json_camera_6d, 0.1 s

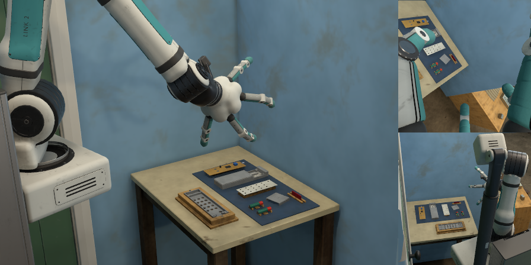R 100 -55 1450, 49 20 85, 73 44 -52, 136, tips 0 -76 147, 113 -37 129, 45 62 147, -45 62 147, -113 -37 129. Camera 828, -4 -93 -36
{"arm": {"position": [0.100, -0.055, 1.450], "rotation": [0.476, -0.877, -0.069, 0.731, 0.438, -0.524], "gripper": 0.136, "thumb": [0.000, -0.076, 0.147], "index": [0.113, -0.037, 0.129], "middle": [0.045, 0.062, 0.147], "ring": [-0.045, 0.062, 0.147], "little": [-0.113, -0.037, 0.129]}}

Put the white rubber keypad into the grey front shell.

{"arm": {"position": [0.063, -0.034, 1.487], "rotation": [0.426, -0.893, 0.145, 0.837, 0.327, -0.439], "gripper": 0.136, "thumb": [0.000, -0.075, 0.147], "index": [0.114, -0.037, 0.128], "middle": [0.045, 0.063, 0.147], "ring": [-0.045, 0.063, 0.147], "little": [-0.114, -0.037, 0.128]}}
